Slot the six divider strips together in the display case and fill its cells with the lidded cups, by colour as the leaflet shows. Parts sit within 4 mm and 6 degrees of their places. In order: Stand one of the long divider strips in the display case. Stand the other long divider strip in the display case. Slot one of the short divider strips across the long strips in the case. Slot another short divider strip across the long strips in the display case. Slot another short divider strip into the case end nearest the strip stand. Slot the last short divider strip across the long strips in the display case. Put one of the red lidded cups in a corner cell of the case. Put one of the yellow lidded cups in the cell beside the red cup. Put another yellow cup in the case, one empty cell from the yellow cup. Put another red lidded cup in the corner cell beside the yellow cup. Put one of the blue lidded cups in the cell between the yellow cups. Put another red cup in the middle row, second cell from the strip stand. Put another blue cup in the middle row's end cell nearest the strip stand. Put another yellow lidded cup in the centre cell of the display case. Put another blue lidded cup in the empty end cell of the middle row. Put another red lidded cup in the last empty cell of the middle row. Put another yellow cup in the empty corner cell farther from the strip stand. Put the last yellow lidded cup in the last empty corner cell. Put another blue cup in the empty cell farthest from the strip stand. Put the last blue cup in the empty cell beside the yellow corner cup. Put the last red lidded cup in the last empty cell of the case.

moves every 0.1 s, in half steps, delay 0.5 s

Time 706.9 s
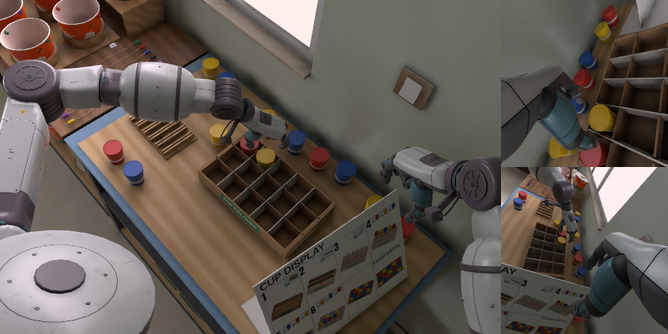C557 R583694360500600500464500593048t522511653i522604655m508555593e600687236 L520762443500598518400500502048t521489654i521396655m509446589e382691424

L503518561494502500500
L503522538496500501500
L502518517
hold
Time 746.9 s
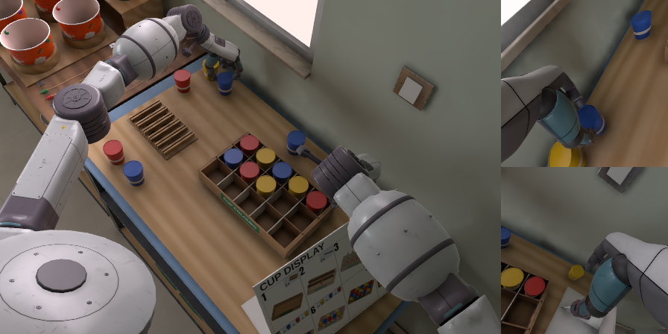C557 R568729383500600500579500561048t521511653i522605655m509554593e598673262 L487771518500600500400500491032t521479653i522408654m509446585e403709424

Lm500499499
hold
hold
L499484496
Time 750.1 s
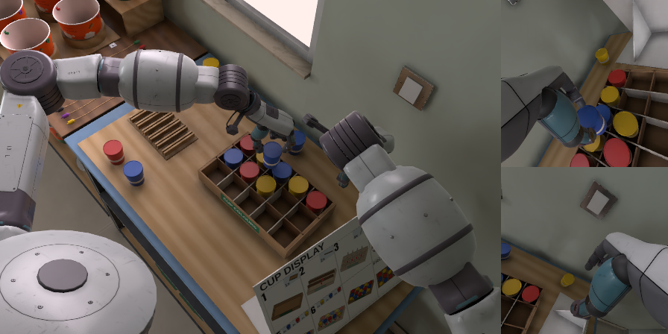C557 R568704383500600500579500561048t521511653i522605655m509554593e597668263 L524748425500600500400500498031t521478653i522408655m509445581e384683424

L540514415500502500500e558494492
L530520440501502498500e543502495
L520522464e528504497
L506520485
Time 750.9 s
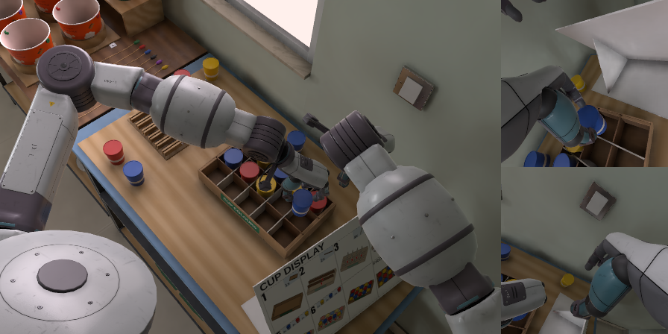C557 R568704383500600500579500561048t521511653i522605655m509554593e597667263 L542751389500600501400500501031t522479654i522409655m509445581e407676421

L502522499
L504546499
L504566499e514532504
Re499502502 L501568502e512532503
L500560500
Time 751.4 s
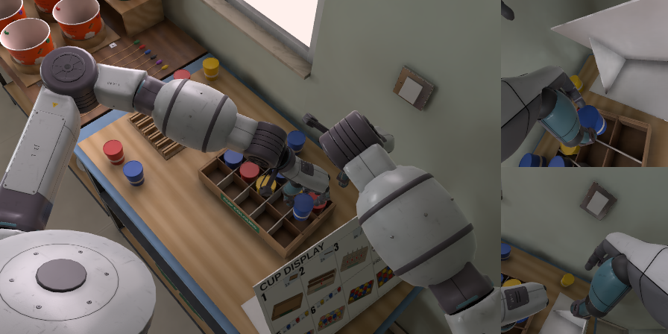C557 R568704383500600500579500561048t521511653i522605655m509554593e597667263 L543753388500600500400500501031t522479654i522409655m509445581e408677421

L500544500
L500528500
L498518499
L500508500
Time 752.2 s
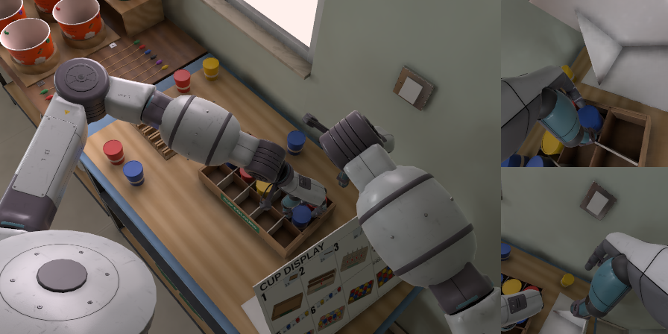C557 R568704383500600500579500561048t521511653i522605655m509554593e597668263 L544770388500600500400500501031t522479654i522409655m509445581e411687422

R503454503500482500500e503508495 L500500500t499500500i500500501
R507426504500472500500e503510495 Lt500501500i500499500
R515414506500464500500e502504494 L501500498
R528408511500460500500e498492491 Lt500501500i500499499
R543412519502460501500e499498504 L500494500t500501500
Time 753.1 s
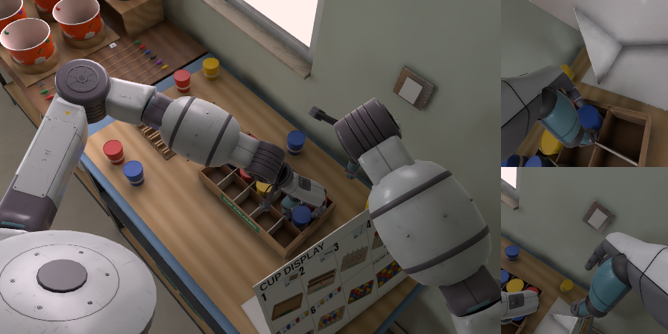C557 R569691383500600499567501574048t521511653i522605655m509554593e597669263 L544771388500600500400500501034t522480654i522407655m509445581e411687422

R558568530500460500500 L436476589t500501500m500500506e421496509
R542584523502462499500 L432488596500502500500e419506508
R531596514502462499500 L431498598e420512506
R525598508502462501500 L432500594m499500501e425518503
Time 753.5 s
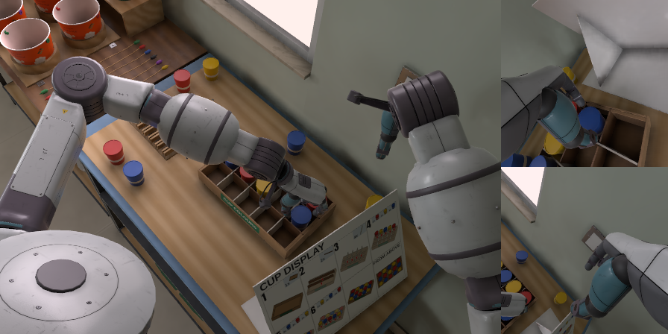C557 R580678389500600500544500590048t521511653i522605655m509554593e598670264 L543766388500600500400500501041t522485654i522402655m509445583e410684422

R519598507499460502500 L434498595e425518501
R515598506500460500500 L432500596499500502500m500500501e434520499
R511600507500460500500 L432502596e435520498
R509600506502462501500 L432500596e441522497
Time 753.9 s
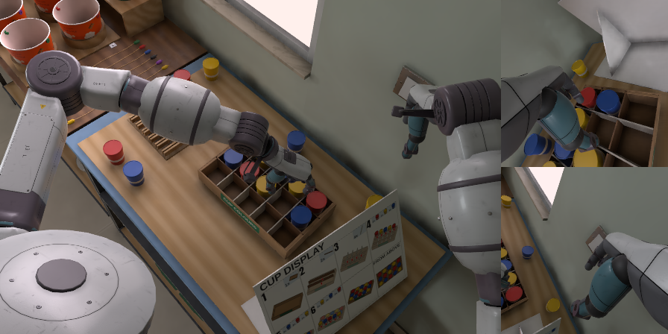C557 R592688395500600499518501598048t521511653i522605655m509554593e599678265 L533760404501600501400501501048t522489653i522395655m509445592e396683423

R507602504499462502500e502544509 L432500594500502500500e445520496
R508602502500460500500e501540513 L432500594e450520495
R507594506500460500500e500534516 L434496596e456516493
R503606503500462500500e499544520 L430506594e466522497
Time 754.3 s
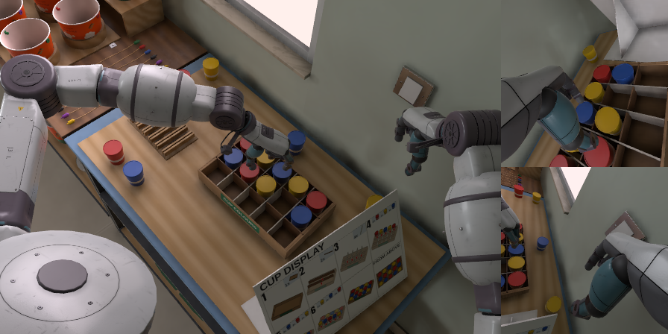C557 R597708396500600499490501600048t521511653i522605655m509554593e601687263 L519760423500600501400500502048t522489653i522395655m508445593e381687424

R503606503500470500500e500542516 L434500596e469518494
R504608501500480500500e499540510 L432500596e474518495
R502602501500490500500e498536506 L432500594e478516496
R500594500e498534499 L432500594e484514498
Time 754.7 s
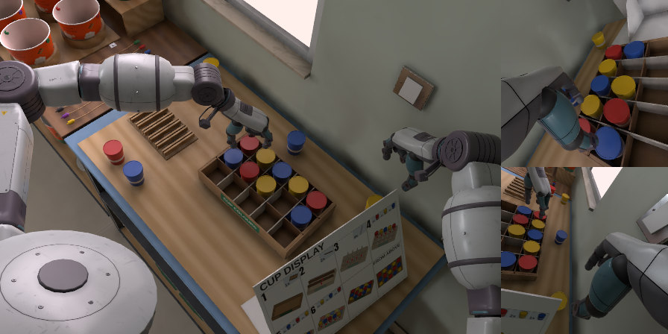C557 R598728397500600500464500593048t521511653i522605655m509554593e602696264 L506759442501600501400501503048t522489653i522395655m509445593e369691423

R500574500e499524498 L432498594e490514499
R500556500500500500500 L432500594499502502500e498514499
R500528500 L432500594e506512502
R500510500 L434500595e514510504
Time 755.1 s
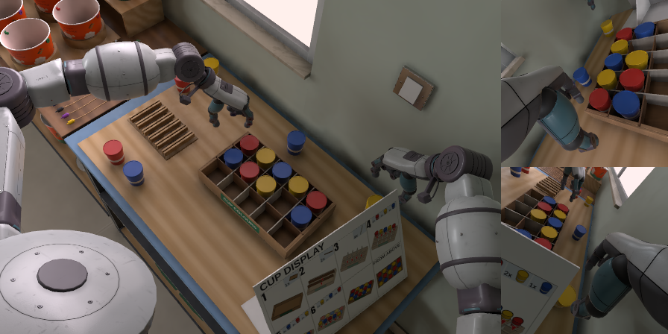C557 R599749397500600500444500583048t521511653i522605655m509554593e601704268 L492760461500600500400500503048t522489653i522395655m509445593e362695422

L434500595502500501500e517510505
L432498594e523508506
L432500596e535508509
L434504595e549510511
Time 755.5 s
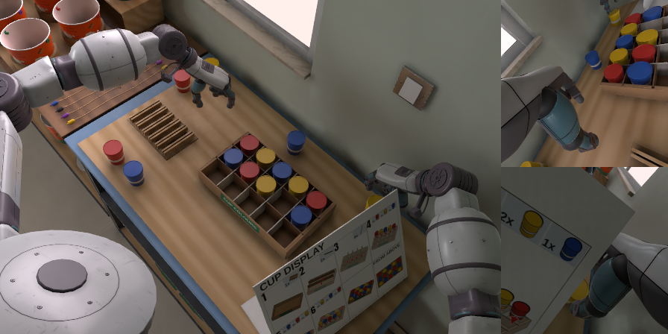C557 R599765397500600500443500582048t521511653i522605655m509554593e601710268 L478760480500600500400500503048t522489653i522395655m509445593e360698421

L440510588e559512511
L447516575501500502500
L464526553
L480530530
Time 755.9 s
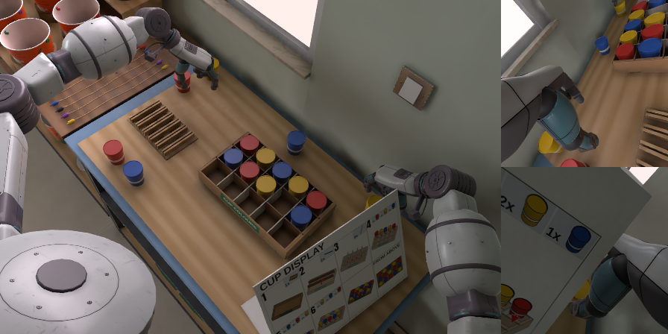C557 R599767397500600500443500582048t521511653i522605655m509554593e601710268 L465760499501600500400501504048t522489653i522395655m509445593e363700422

L493522513
hold
hold
hold
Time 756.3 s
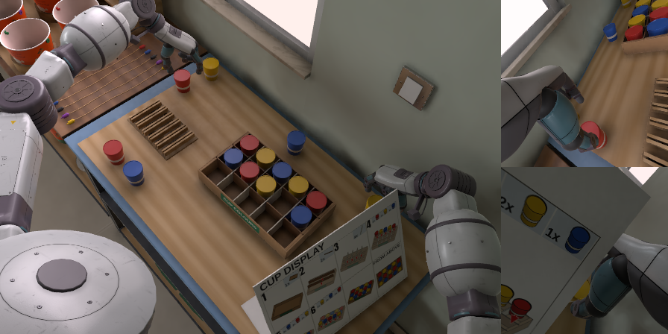C557 R599767397500600500443500582048t521511653i522605655m509554593e601710268 L452762517501600499400501504048t522489653i522395655m509445593e374703424

L500500500
R499488502 L500508500t500496500i500504500
R500464500 L498524499500502500500t500495500i500505500
R500436500 L498532499t500495500i500505500
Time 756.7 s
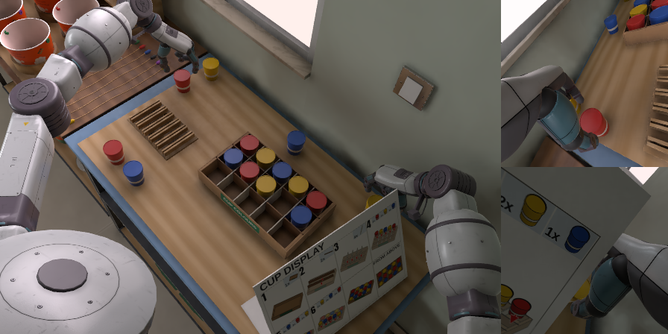C557 R599766397500600500443500582048t521511653i522605655m509554593e601710268 L449766521500600500400500504048t522489653i522395655m509445593e379706425

R500418500 L500530500t500496500i500505500
R500420500 L500516500t500496500i500505500
R500436500e500474506 L500506500t500496500i500505500
R500460500e500478506 Lt499496500i500505500
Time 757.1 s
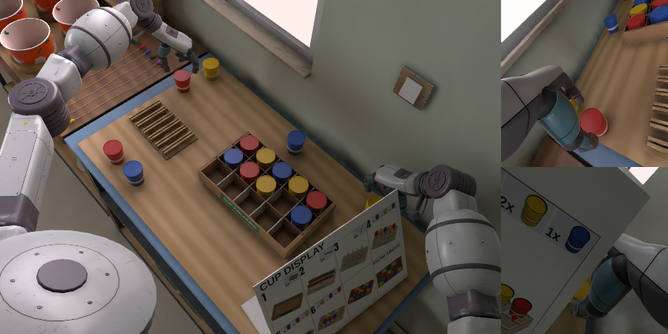C557 R599766397500600500443500582048t521511653i522605655m509554593e601710268 L449766521500600500400500504047t522488653i522396655m509445593e379706425

R500482500 Lt499496500i500505500
Lt500499500i500501500
Lt501496500i501504500m500500498
Lt501495499i501505499m500501496
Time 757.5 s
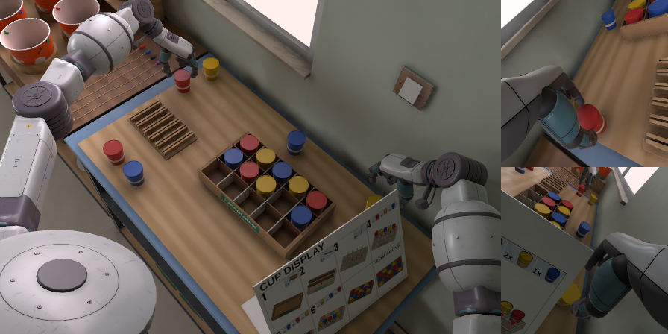C557 R599752397500600500443500582048t521511653i522605655m509554593e601706268 L449772521500600500400500505037t522482653i522403655m509445593e380709425

R500504500 L500496500t501493499i501507499
R500524500 L501476498m500500496
R500550500 L503448497m500500496e486470498
R500574500 L510418484m500500496e470454496
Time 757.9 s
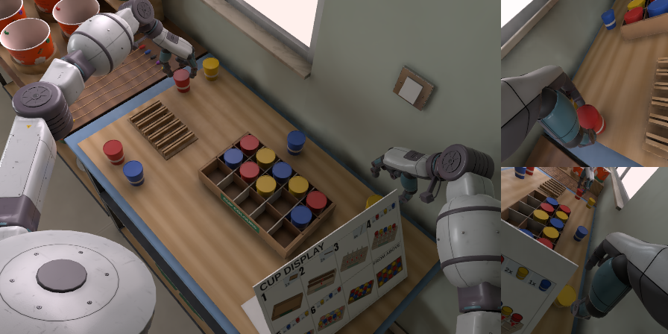C557 R599746397500600500443500582048t521511653i522605655m509554593e601703268 L449772521500600500400500505034t521480653i521406655m509445593e380709425

R501582498 L523404469500498500500m500500496e458448495
R500570500 L537410445e442454491
R499556498 L548436426m500499497e440468491
R498528499 L558464412e443476489
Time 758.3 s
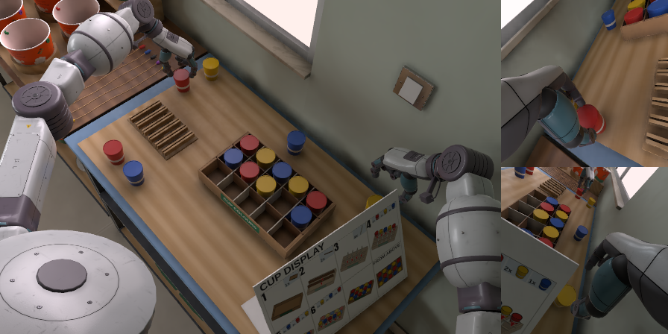C557 R599748397500600500443500582048t521511653i522605655m509554593e601704268 L449770520500600500400500505031t522479653i522407655m509446589e380708425

R500510500 L563484407e453484490
L566494404e461486490
L567500402
L567502402499498498500
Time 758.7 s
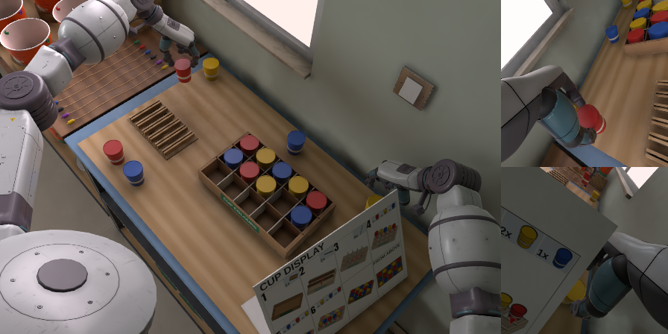C557 R599763397500600500443500582048t521511653i522605655m509554593e601709268 L453753515500600501400500504031t522478653i522408655m509446583e372698424

L568502404e488492497
L568500404e498488499
L566500404e506484502
L565504401498500499500e508488500
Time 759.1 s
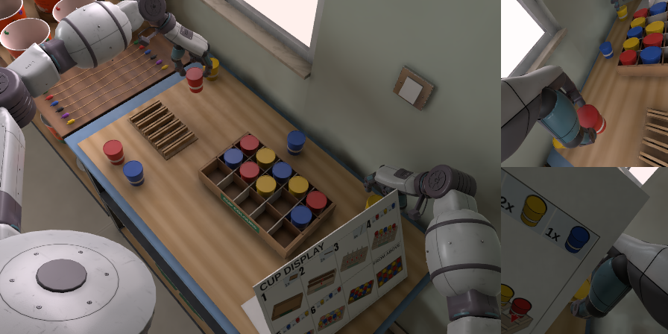C557 R599767397500600500443500582048t521511653i522605655m509554593e601710268 L465748497499600501400499504031t522478653i522408654m509445582e361694422

L566498404e512482501
R499498502 L569498402
L565508401
L568498404e530482506
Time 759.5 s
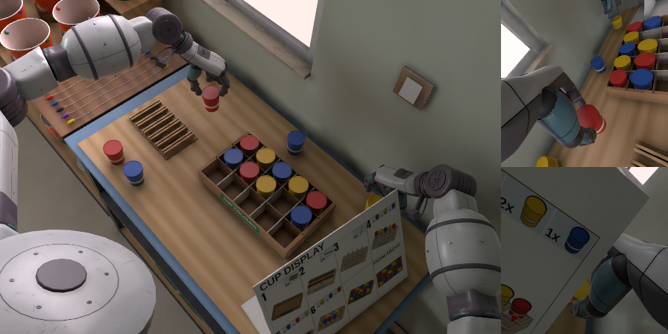C557 R599766397500600500443500582048t521511653i522605655m509554593e601710268 L479748477500600501400500503031t522478653i522408654m509445582e358692421

L566500404e534478505
L567500402500498500500e542476505
L567498402e548474504
L566500404e555474504
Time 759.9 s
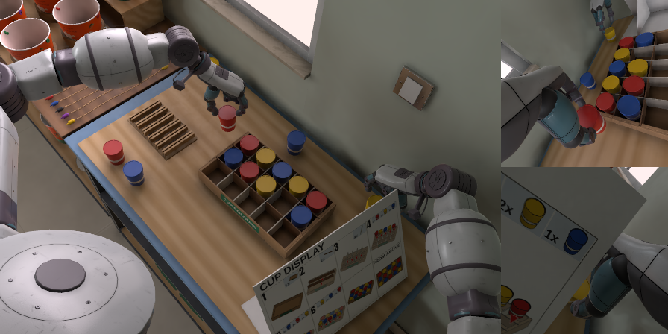C557 R599767397500600500443500582048t521511653i522605655m509554593e601710268 L492748457500600501400500503031t522478653i522408654m509445582e361689421

L566500404e559476503
L566502404e564478502
L564504403e566478501
L560506410e566480499
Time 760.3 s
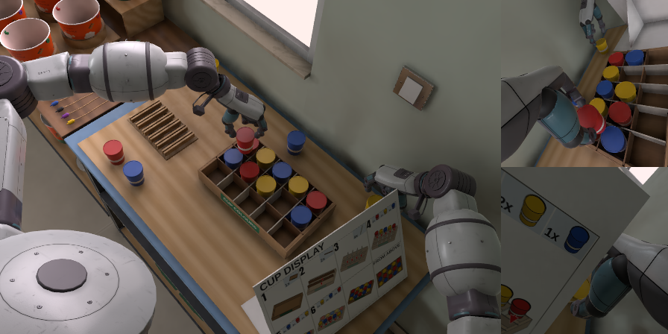C557 R599766397500600500443500582048t521511653i522605655m509554593e601710268 L506748438500600501400500502031t522478653i522408654m509445582e368685422

L553512423e558488499
L539522444e546498499
L523526467
L510518484498498499500
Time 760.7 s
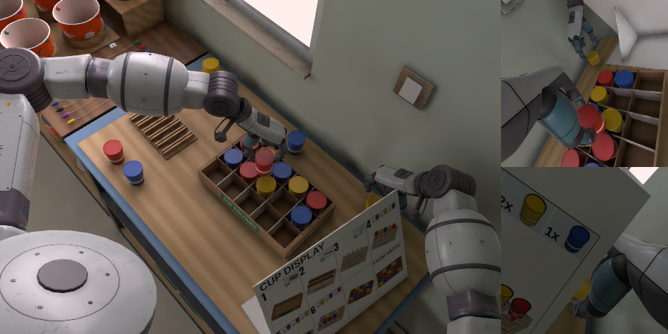C557 R599767397500600500443500582048t521511653i522605655m509554593e601711268 L519748418499600501400499502031t522478653i522408654m509445582e380680423

L501508496
hold
hold
hold
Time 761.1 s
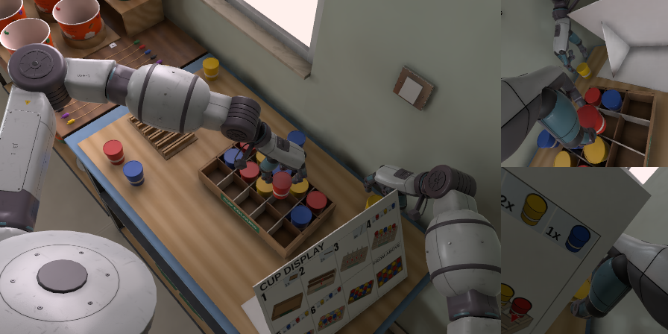C557 R599767397500600500443500582048t521511653i522605655m509554593e601710268 L530751402499600501400499502031t522478653i522408654m509445582e393677422

R500476500 L502522499
R500450500 L504546499
R500424500 L504568499e511530505
R500418500e501472504 L502568501e511530505
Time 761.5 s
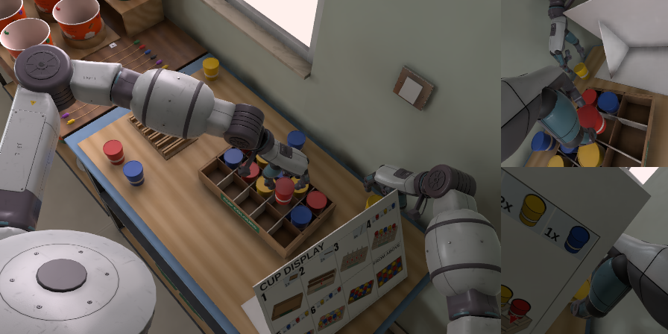C557 R599767397500600500443500582048t521511653i522605655m509554593e601710268 L531753401500600500400500501031t522478653i522408654m509445582e394678423

R500426500e501468504 L500560500e508526502
R500442500 L500544500
R498474499 L500530500
L500518500
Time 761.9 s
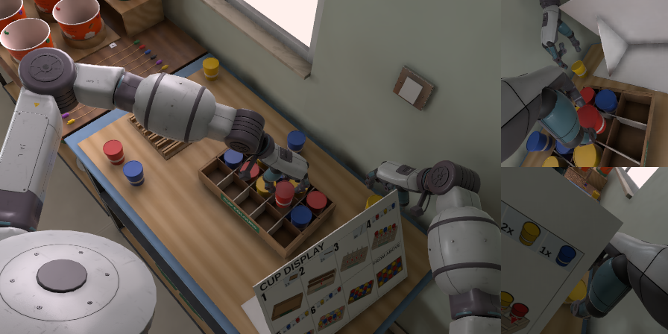C557 R599760397500600500443500582048t521511653i522605655m509554593e601709268 L531759400500600500400500501031t522478653i522408654m509445582e395680423

hold
hold
hold
R500524500 L500498500t501496500i500504500m500500499
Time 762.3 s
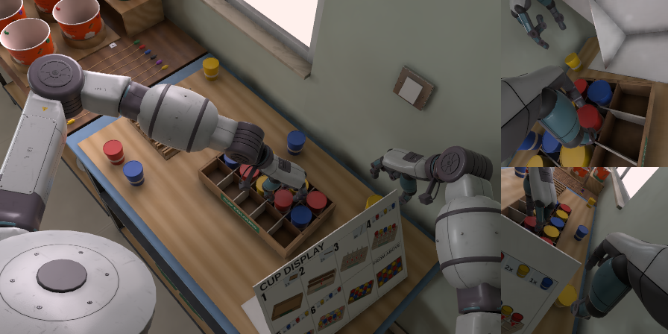C557 R599747397500600500443500582048t521511653i522605655m509554593e601704268 L531770400500600500400500501031t522478653i522408654m509445582e397685424

R502550501 L500496500t500499500i500501500m500500499
R502578501 Lt500501500i500499500m500500501
R502582501e499526496 Lm500500501
R498574499e499520496 L502500501t500501500
